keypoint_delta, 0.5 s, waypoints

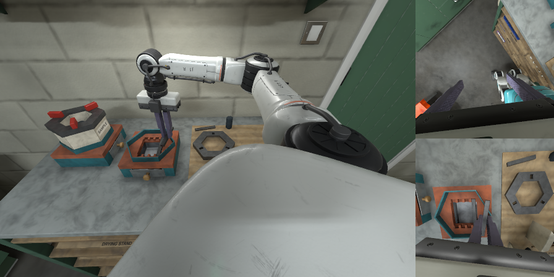R -158 391 472, 1 100 -1, 99 -1 -15, 13. L -391 96 -228, 0 100 0, 47 0 88, 128. Base. Head -62 41. Camera 1351, 0 66 75, 100 0 0

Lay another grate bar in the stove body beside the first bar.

R439533497511500496486501507 L500500500500499500500500500 B500500500
